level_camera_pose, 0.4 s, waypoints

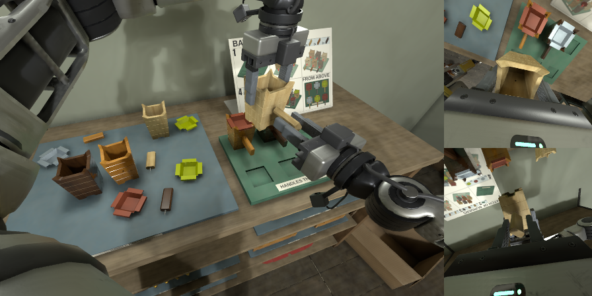R 131 247 322, -50 0 86, -86 -7 -50, 34. L 94 225 391, -1 100 0, 87 1 50, 71. Base. Head 26 45. Camera 1339, 0 71 71, 100 0 0
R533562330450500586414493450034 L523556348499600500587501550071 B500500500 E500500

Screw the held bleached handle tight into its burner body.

R533562330450500586433563461000 L523556348499600500587501550061
